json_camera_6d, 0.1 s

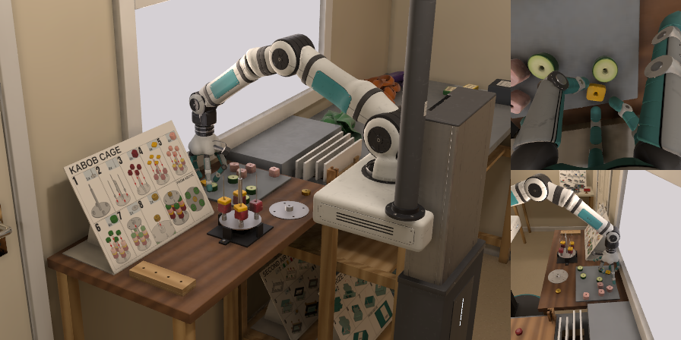R -156 23 2473, 0 92 40, -99 -6 15, 44, tips 0 -30 147, 110 -35 132, 18 24 147, -18 24 147, -111 -35 131. Base. Camera 1918, 0 -91 -41
{"arm": {"position": [-0.156, 0.023, 2.473], "rotation": [-0.160, 0.396, -0.904, -0.987, -0.061, 0.148], "gripper": 0.044, "thumb": [0.000, -0.030, 0.147], "index": [0.110, -0.035, 0.132], "middle": [0.018, 0.024, 0.147], "ring": [-0.018, 0.024, 0.147], "little": [-0.111, -0.035, 0.131]}, "base": [0.000, 0.000, 0.000]}

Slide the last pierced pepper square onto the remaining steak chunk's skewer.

{"arm": {"position": [-0.156, 0.032, 2.478], "rotation": [-0.160, 0.397, -0.904, -0.987, -0.062, 0.147], "gripper": 0.044, "thumb": [0.000, -0.030, 0.147], "index": [0.113, -0.036, 0.129], "middle": [0.018, 0.025, 0.147], "ring": [-0.017, 0.024, 0.147], "little": [-0.114, -0.036, 0.128]}, "base": [0.000, 0.000, 0.000]}
